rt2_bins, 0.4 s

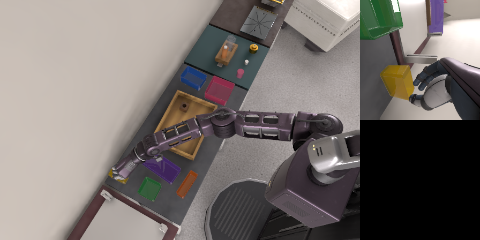R 614 241 70, 65 17 -74, -18 98 7, 15, tips 13 26 104, 20 53 105, 5 53 105, -9 34 55, -18 33 50. Base. Camera 241 365 1143, 25 -37 -90, -83 -56 0

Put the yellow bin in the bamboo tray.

0 128 127 108 128 128 128 236 128 132 128 128 125 128 128 125 128 128 128 128 128 128 128 128 128 128
